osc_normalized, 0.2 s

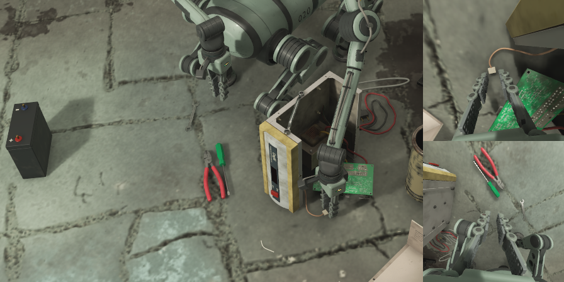R 401 71 253, 0 0 -100, 0 -100 0, 17. L 415 472 20, 0 0 -100, -43 -90 0, 26. Camera 1375 1085 1668, -44 -49 -76, -65 75 -11

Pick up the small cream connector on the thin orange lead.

[0.000, 0.000, 0.000, 0.000, 0.000, 0.000, 0.71, 0.004, -0.004, 0.000, 0.000, 0.002, 0.004, 1.00]
